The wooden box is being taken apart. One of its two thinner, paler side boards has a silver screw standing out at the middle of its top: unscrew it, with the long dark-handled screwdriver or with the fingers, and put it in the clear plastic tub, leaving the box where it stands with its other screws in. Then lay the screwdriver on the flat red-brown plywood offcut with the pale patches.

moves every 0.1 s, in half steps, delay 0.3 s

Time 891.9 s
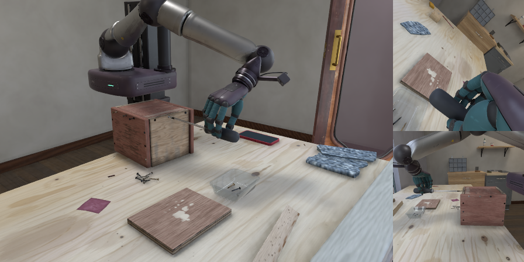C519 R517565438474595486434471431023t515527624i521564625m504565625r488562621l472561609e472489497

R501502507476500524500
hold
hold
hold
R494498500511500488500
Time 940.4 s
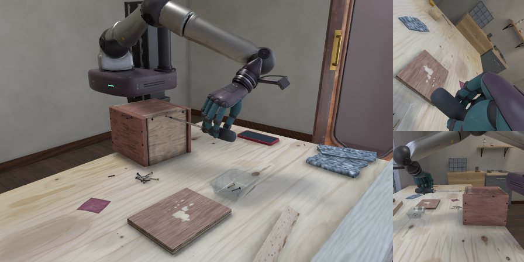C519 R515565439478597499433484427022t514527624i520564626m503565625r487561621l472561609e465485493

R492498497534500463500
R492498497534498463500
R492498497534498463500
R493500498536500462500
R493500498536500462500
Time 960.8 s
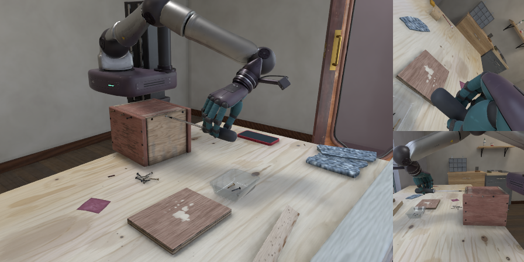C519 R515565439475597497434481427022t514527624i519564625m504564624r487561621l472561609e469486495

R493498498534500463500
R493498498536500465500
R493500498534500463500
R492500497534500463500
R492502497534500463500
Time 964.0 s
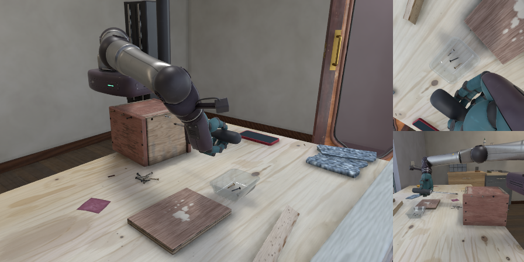C519 R518566434558524578487597480022t513527624i522563625m505565625r487563622l472561609e443517477

R524500524468480527500
R522504536469472523500
R523508546474466519500
R522510551475462514500t504535486m500489495r501494498e511460509
R521512553477460513500
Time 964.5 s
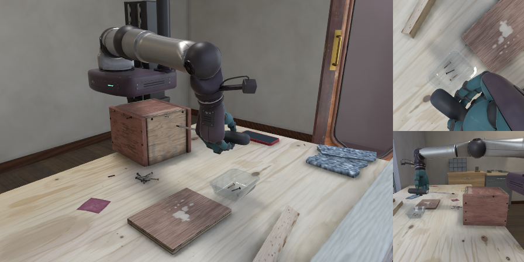C519 R523566434542555572469583454022t514527624i522563625m505565625r487562622l472561609e451507480

R520512555475460512500
R520512555474460510500
R520512558474460507500
R520512558474460507500
R520512558476460506500
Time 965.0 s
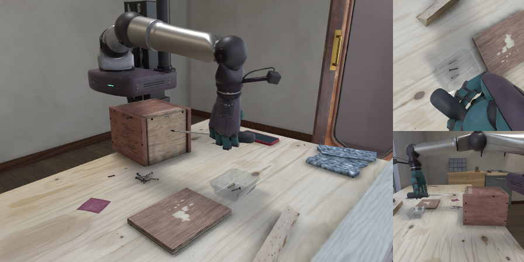C519 R527570443518570569475571434022t514527624i522563625m504565625r487562621l472561609e452500481

R519512556474460504500t505535486
R517514557474460504500
R514512557474460502500
R514512557473460500500
R513512556473462497500
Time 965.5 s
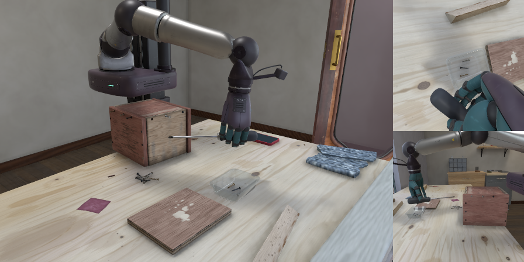C519 R530573454496582556494556417022t515527624i522563626m504565625r487562621l472561609e452492483

R511514557475462496500
R513514559475460496500
R510514559473460494500
R510514559475460493500
R509514557475460493500
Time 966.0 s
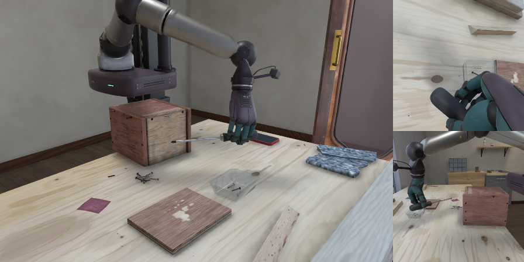C519 R533577466482592534523537410022t516527624i522563626m504565625r487561621l472561609e453483487

R509514557476460492500
R507514558476460489500
R506516557478460488500
R504518555479460486500
R503534548481466488500
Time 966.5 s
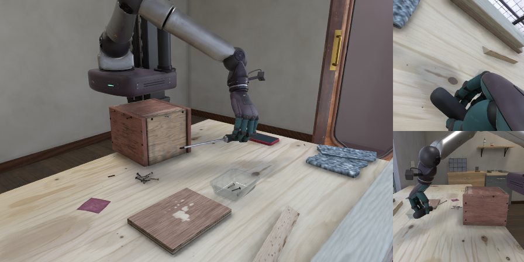C519 R535581476480597510550519416022t516527624i522563626m504565625r487561621l472561609e454476491

R502552541485472489500
R501566528490482492500
R499570517494490497500
R498560507
R497548503t502535486i498478491
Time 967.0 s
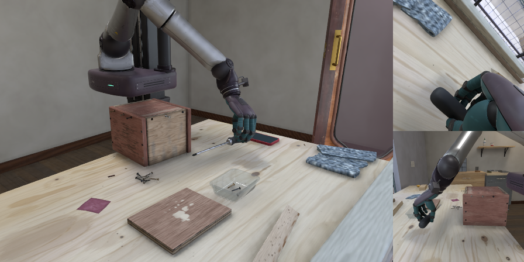C519 R537586485488599493570503429022t516527624i522563626m504565624r487561621l472561609e456475492

R499528501
hold
hold
hold
hold
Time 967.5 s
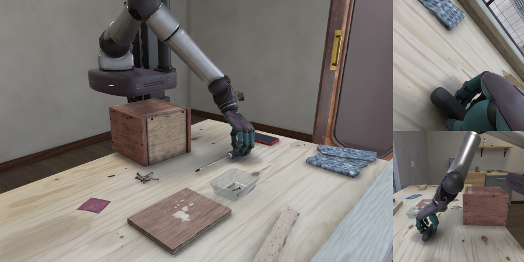C519 R537599487490599490573501432022t516527624i521564626m504565624r487560621l472561609e461484491

Rt500519495i499488496m500495498r500498499
Rt499500500i500499500m500499500r500499500
Rt500498500i500502500m500502500r500502500l500502500
Rt500497500i500504500m500504500r500505500l500505500
Rt500492499i500512500m500511500r500512500l499514500
Rt500490499i500514499m500513500r500511500l499516500
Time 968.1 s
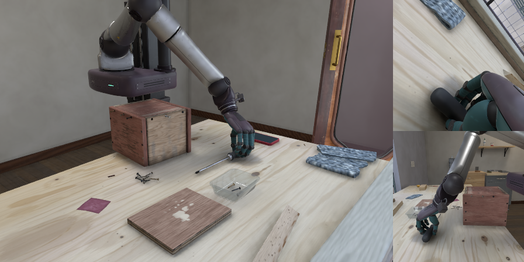C519 R537599487490599490573501432025t516524625i521564626m504565625r487561621l472561609e461484491

R499500501t499493500i500509500m500508501r500512500l500513500
Rt499498500i500503500l501506500
hold
Rt500502500i500499500
hold
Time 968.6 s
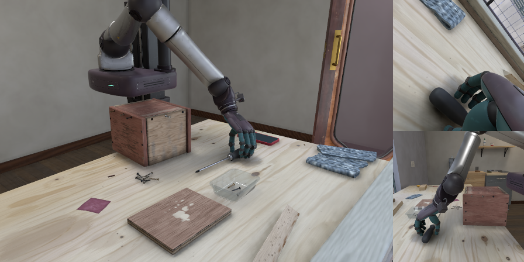C519 R537599487489599490573501432049t515515624i521578625m504578625r487575621l472579609e461484491

hold
R499478501
R499458501
R500434500
R499424501
R499424501
R499432501
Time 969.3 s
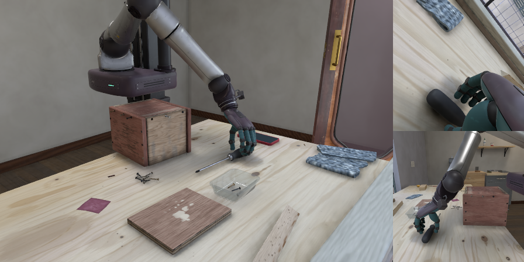C519 R537595487490599490573501432046t515516624i521577626m504578626r487578621l472580609e460482491

R499456501
hold
R499494501
hold
hold
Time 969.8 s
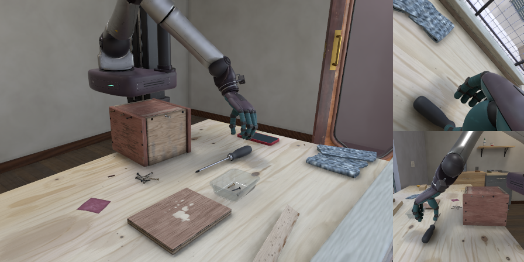C519 R537582487490599490573501432046t515516624i521577626m504578626r487578621l472580609e456471494

R499498501
hold
Rt500497501i499504501m500495498r500499500
Rt500488501i498513501m500480487r501487496l501494500
Rt500479501i496522500m501472471r502470479l504475492
Rt500476498i495522497m502473458r503464456l507460471
Rt500483498i496515497m502486464r501477453l505468456
Rt500491498r501494469l502486462
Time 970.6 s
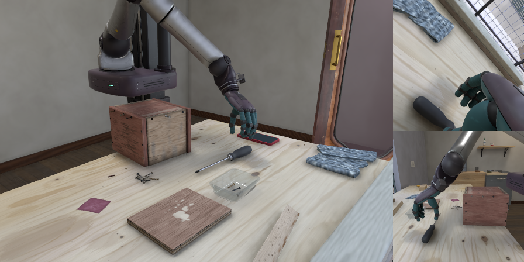C519 R537582487489599490573501432051t515509625i520586627m504564618r488570619l473576609e455471495

Rm500499492r501500491l500498481
Rm500500497r500500498
Rr500500498l501500498
Rr500500498
Rr500500498
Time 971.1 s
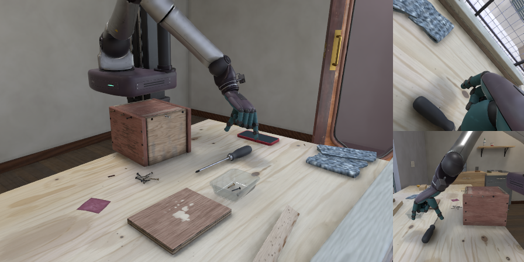C519 R537582487489599490573501432072t515488623i515606624m506543575r490540569l478538563e455471495

Rl500501499
hold
hold
Rl500500499
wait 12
Re515484519
Re529466544
Re542452564
Re546452572
Re546458574
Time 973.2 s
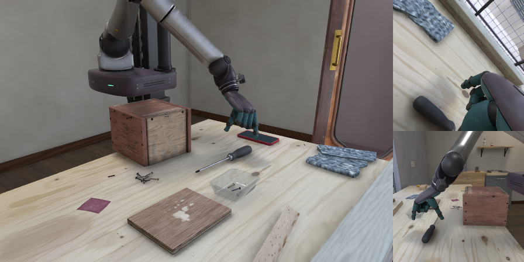C519 R537582487489599490573501432072t515488623i515606624m506544574r490540566l479539560e457468497

Re546464574
Re544470576
Re544476576
Re544482576
Re543488577
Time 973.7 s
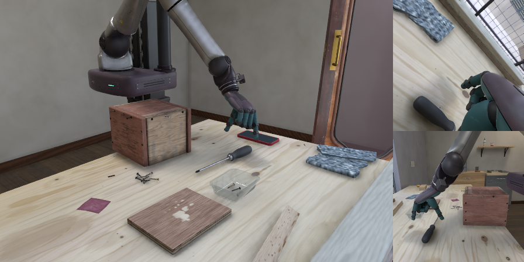C519 R537582487490599490573501432072t515488623i515606624m506544574r490540566l479539560e465461510

Re542492576
R497498500500498500500t500505502i500490502e536496570
R486490494506488497500t500512502i500482502e511490539
R472482487513478496500t500511501i500484501e483482505
R457474480519468497500t500512500i500488500
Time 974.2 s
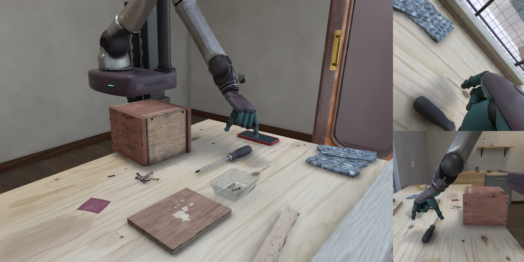C519 R537582487489599490573501432072t515488623i515606624m506544574r490540566l479539560e474456526

R450470475524464497500t500510500i500489500
R449468476526460498500t500511500i500488500
R447470478527460500500t500512500i500488500
R447470478525460501500t500510500i500488500
R447470478527460503500t500510500i500489500
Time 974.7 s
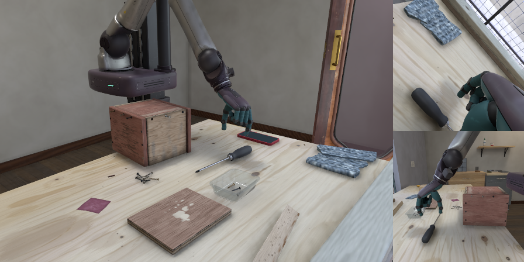C519 R531577484493600499585506447042t515505625i515582626m506544574r490540566l479539560e471452529

R450468478525460504500t500509500i500494500
R450468481527460506500t500510500i500496500
R451468482525460507500t500502499i500495499
R450468481526458508500t501513496i502484495m500500498r500501498l500501498
R451470482525458510500t500504499i500497499m500500501r500501500l501500500
